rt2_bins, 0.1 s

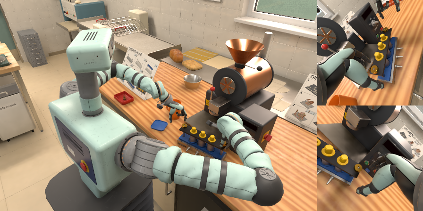R 465 -276 179, -3 14 -99, 100 -1 -3, 40, tips 13 3 104, 13 75 105, 5 36 62. L 440 -17 174, -5 -12 -99, -79 62 -4, 41, tips 13 -2 105, 13 -75 105, 5 -37 62. Base. Camera -247 -559 870, 58 58 -57, 70 -71 -1

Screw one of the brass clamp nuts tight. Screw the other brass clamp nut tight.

0 125 126 131 132 126 147 127 128 128 128 128 128 128 128 128 128 124 130 131 126 130 151 127 128 128 128 128 128 128 128 128 128 128 128 128
